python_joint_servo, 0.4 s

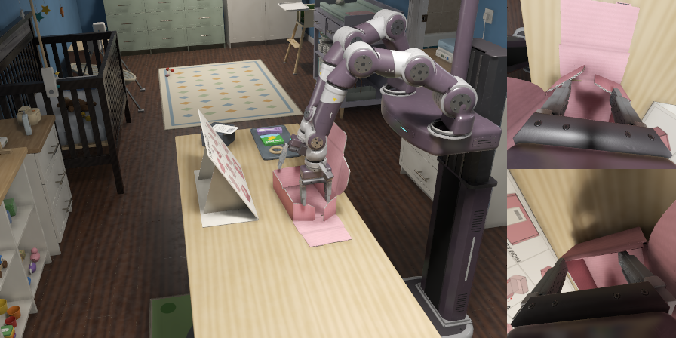R joints -13 25 66 69 -87 6 16, 480 -114 81, 36 -2 -93, -93 12 -36, 94. L joints -10 53 15 92 1 21 -80, 460 117 82, -1 0 -100, 100 1 -1, 72. Torso joints 847. Base. Camera 875 1510 961, -13 -88 -47, -98 17 -4
right.servo_j([-0.227, 0.431, 1.160, 1.196, -1.517, 0.101, 0.284])
right.gripper.move(0.094)
left.servo_j([-0.176, 0.926, 0.260, 1.611, 0.017, 0.360, -1.403])
left.gripper.move(0.072)
torso.move(0.847)
base.move(0.000, 0.000, 0.000)

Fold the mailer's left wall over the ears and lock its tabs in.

right.servo_j([-0.213, 0.448, 1.133, 1.214, -1.541, 0.113, 0.241])
left.servo_j([-0.171, 0.961, 0.260, 1.586, 0.019, 0.366, -1.414])
left.gripper.move(0.070)
torso.move(0.845)
